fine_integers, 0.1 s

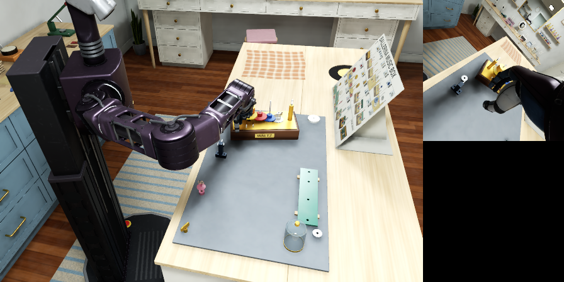R 467 -93 1052, 0 0 -100, 22 98 0, 28, tips 12 19 105, 20 60 105, 5 59 105, -8 34 55, -18 33 50. Base. Camera 346 -948 1704, 3 77 -64, 100 -8 -5
46714,-9305,105200,-3463,-31183,-35,2771,1231,1931,10462,2029,6013,10528,540,5911,10531,-803,3369,5519,-1805,3309,5010,0,0,0

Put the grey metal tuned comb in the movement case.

46227,-8892,104475,-6036,-30866,-88,1895,1331,2731,10262,1929,5713,10428,540,5411,10331,-803,3369,5419,-1805,3309,4910,8,21,1
